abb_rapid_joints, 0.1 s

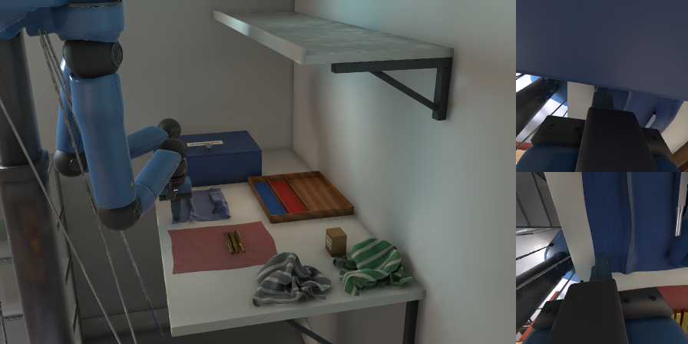R joints -58 -1 105 5 -94 -27, 268 120 16, 2 19 -98, 100 -8 0, 0. L joints 20 -21 124 -2 -102 66, 289 298 14, 0 3 -100, 100 -7 0, 0. Torso joints 692. Base. Camera 71 -1374 709, 28 90 -35, 95 -30 -1
T_ROB_R: MoveAbsJ [-57.7,-1.1,105.3,5.2,-94.4,-27.0], vmax, fine, tool0;
T_ROB_R: g_MoveTo 0.0;
T_ROB_L: MoveAbsJ [19.7,-21.2,123.6,-1.8,-101.6,65.7], vmax, fine, tool0;
T_ROB_L: g_MoveTo 0.0;
Set_torso [691.8];
Set_base [0.0,0.0,0.0];

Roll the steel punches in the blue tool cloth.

T_ROB_R: MoveAbsJ [-57.5,-0.3,105.2,4.8,-96.2,-27.2], vmax, fine, tool0;
T_ROB_L: MoveAbsJ [19.7,-20.6,123.9,-1.6,-102.8,65.6], vmax, fine, tool0;
Set_base [0.1,0.0,0.0];
